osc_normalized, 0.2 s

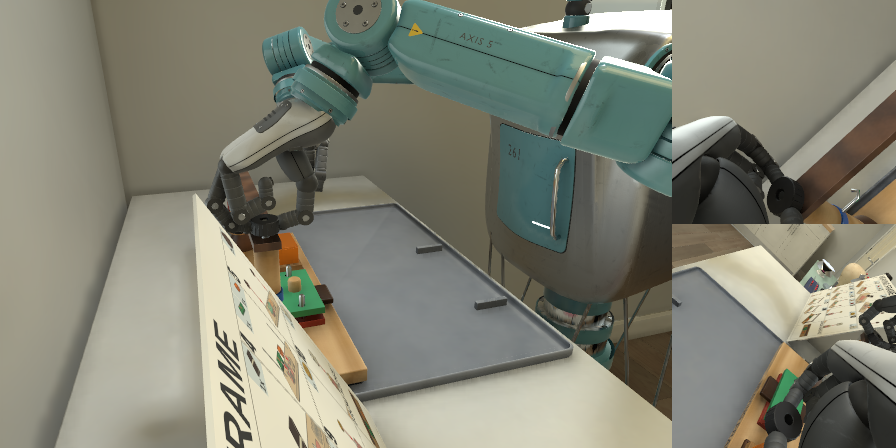R 544 -4 156, 0 0 -100, 6 100 0, 14, tips 17 27 107, 17 66 108, 6 45 63. L 651 236 191, 0 1 -100, -100 -1 0, 13, tips 16 -27 107, 17 -65 108, 7 -45 63. Base. Camera 708 698 384, -26 -89 -37, -96 28 -1

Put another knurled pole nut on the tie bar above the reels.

[0.194, -0.180, 0.126, 0.009, 0.001, -0.208, 1.00, 0.000, 0.000, 0.000, 0.000, 0.000, 0.000, 0.000, 0.000, 0.000, 0.000, 0.000, 0.000, 0.000, 0.000, 0.000, 1.00, 0.000, 0.000, 0.000, 0.000, 0.000, 0.000, 0.000, 0.000, 0.000, 0.000, 0.000, 0.000]
